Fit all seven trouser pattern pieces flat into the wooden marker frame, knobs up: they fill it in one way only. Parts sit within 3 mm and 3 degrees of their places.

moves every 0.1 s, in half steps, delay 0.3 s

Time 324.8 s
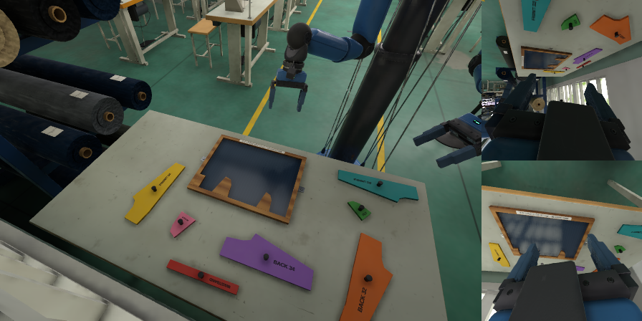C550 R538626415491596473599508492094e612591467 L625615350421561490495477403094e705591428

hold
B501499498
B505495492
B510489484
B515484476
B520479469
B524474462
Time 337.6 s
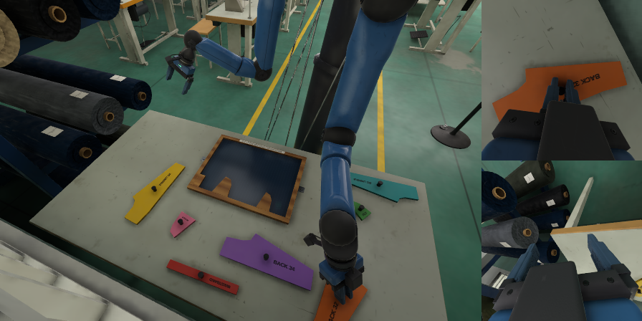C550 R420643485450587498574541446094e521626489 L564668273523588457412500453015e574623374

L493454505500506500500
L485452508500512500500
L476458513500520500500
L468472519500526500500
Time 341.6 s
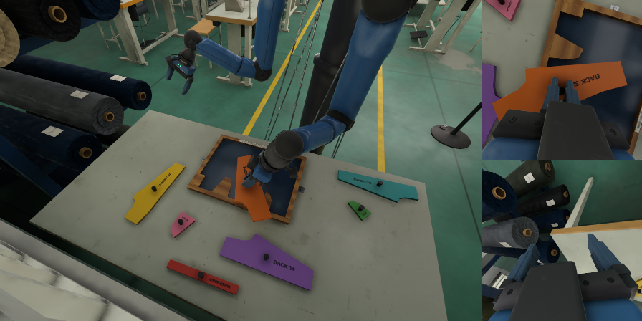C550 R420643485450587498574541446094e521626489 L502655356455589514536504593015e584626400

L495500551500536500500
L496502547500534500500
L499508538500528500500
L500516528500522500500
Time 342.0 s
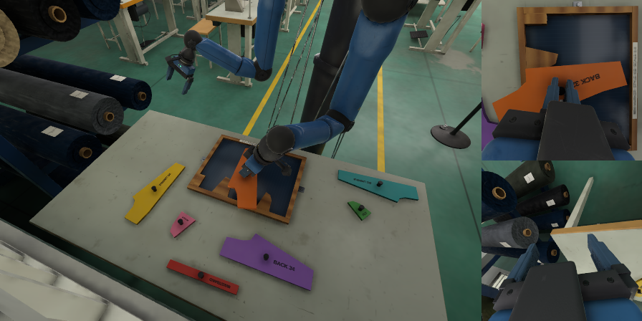C550 R420643485450587498574541446094e521626489 L500655368461589525561505579015e584626399

L501524520500516500500
L502524512
L501520504500502500500
L500512500
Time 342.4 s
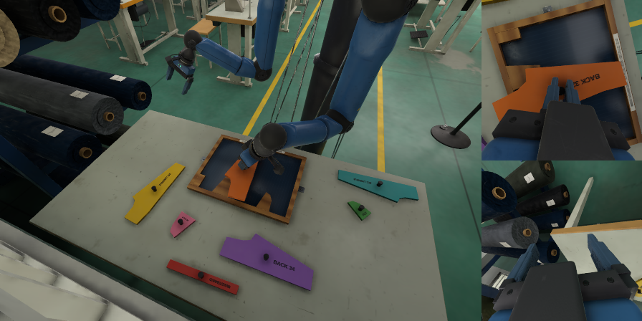C550 R420643485450587498574541446094e521626489 L500658375467589532575505566015e584626399

hold
L500500500
hold
hold
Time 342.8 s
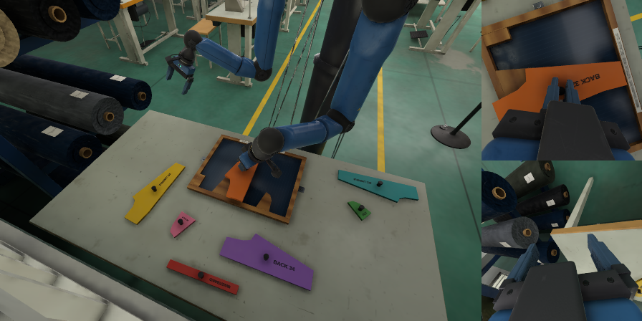C550 R420643485450587498574541446094e521626489 L500662376468589533577505564015e584626400

L500504500500500502500
L498508502
L498508502
L501508504
L505508509
L508506515502500500500
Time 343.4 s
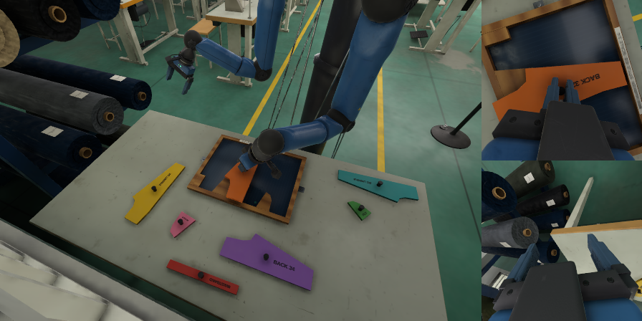C550 R420643485450587498574541446094e521626489 L499663377467588533577505564015e585626400

L506506511504500499500
L501508504504500497500
L500506498504500497500
L500508498504500497500
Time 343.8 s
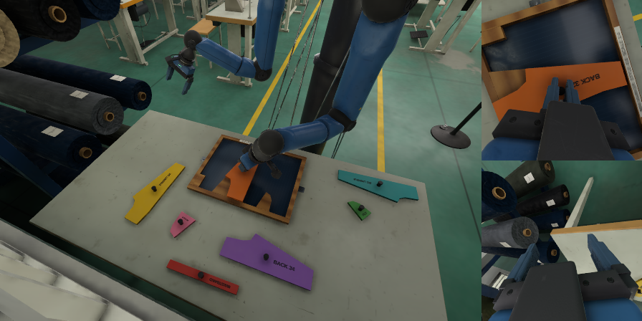C550 R420643485450587498574541446094e521626489 L500665379467588534577504564015e587626401

L498508498
L498504500502500500500
hold
hold
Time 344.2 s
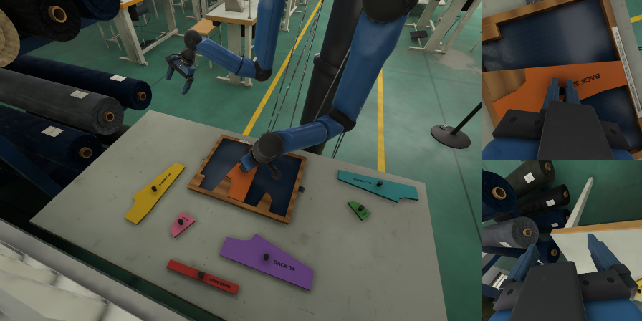C550 R420643485450587498574541446094e521626489 L500667379469588536577501564015e585626400

L500502500500500500527
hold
hold
hold
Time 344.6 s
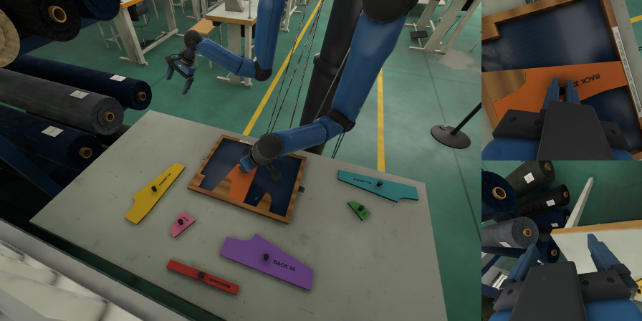C550 R420643485450587498574541446094e521626489 L500667379469588537577501564015e585626400

hold
hold
L500494500
L500482500
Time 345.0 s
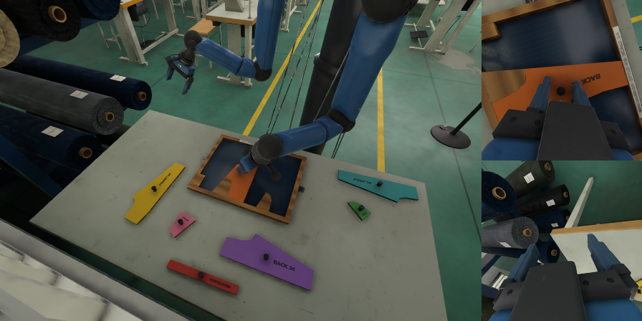C550 R420643485450587498574541446094e521626489 L500667379469588537577501564042e585626400

L497472494
L494466485500496500500
L487470467502492500500
L483478450502488500500
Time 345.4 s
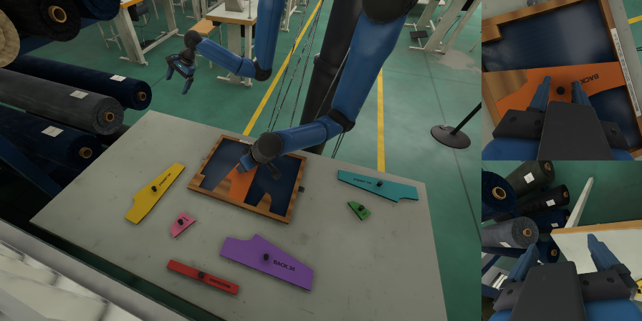C550 R420643485450587498574541446094e521626489 L500664378469588537577501564042e584626400

L476486431500484502500
L470494417500480502500
L467498408502478500500
L467500406502478500500
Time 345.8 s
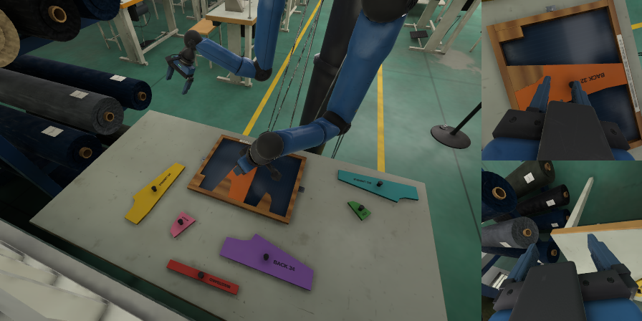C550 R420643485450587498574541446094e521626489 L496659368465587534571501571042e578626395

L467500406500478502500
L467500406500476502500
L467498406500476502500
L467498406498478502500
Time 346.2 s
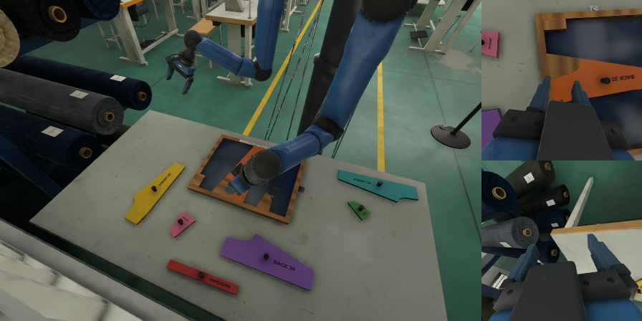C550 R420643485450587498574541446094e521626489 L489659347459586530558500581042e569624385

L467498406498476500500
L467498406500476500500
L467500406500478502500
L467500406498476502500
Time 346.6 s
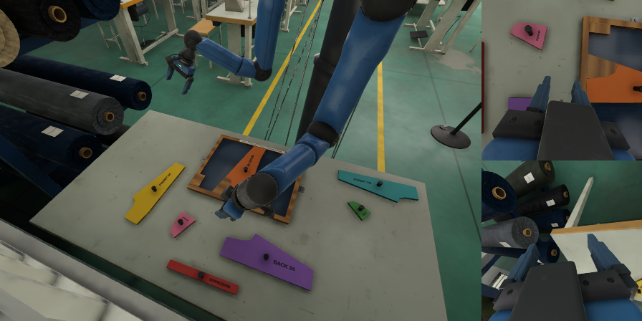C550 R420643485450587498574541446094e521626489 L482658326453586522543500590042e560620373

L469500407498476502500
L469504405500476502500
L470510411500478502500
L473514423498482500500
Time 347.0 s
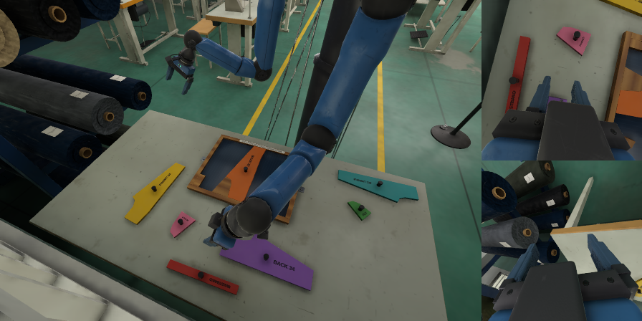C550 R420643485450587498574541446094e521626489 L474659305449585514526500596042e553613360

L480514442498486500500
L487510461498490500500
L493506481498494500500
L497502492
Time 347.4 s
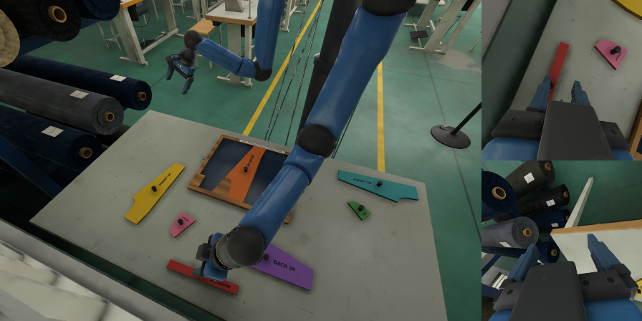C550 R420643485450587498574541446094e521626489 L468661288447584507513499599042e546602348

L500500500
hold
hold
L500514502
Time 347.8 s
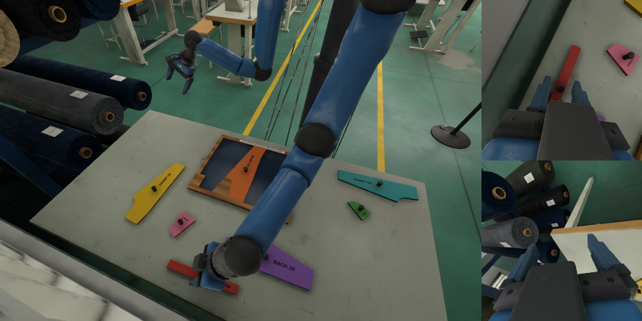C550 R420643485450587498574541446094e521626489 L468662285447584505510500599042e545600346

L500526502
L498526500
L500520500
L502512502
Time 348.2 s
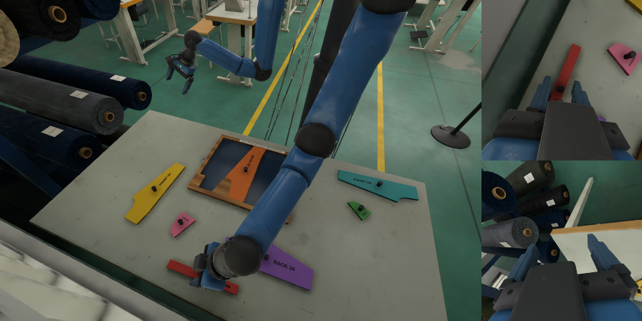C550 R420643485450587498574541446094e521626489 L468666286447584506511500599042e545600346

hold
L500500500
hold
hold
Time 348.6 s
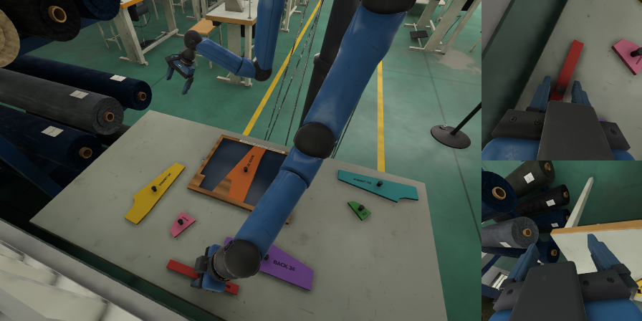C550 R420643485450587498574541446094e521626489 L468668286447584505510500599042e544599346

L500500500500500500460
L500498500500500500460
L500498500500500500460
L502500502500500500465
hold
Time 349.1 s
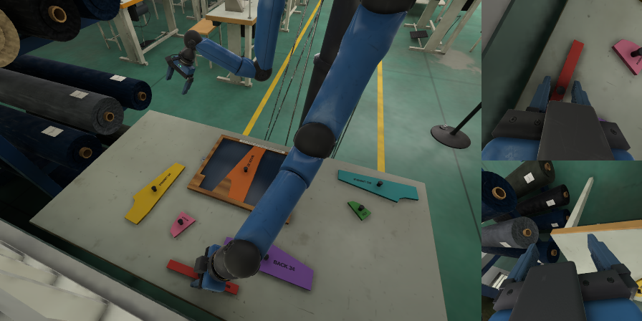C550 R420643485450587498574541446094e521626489 L467668286447584505510500599035e544599345

L500500500
L500498500
L500486500
L500470500
L499458508500496500500
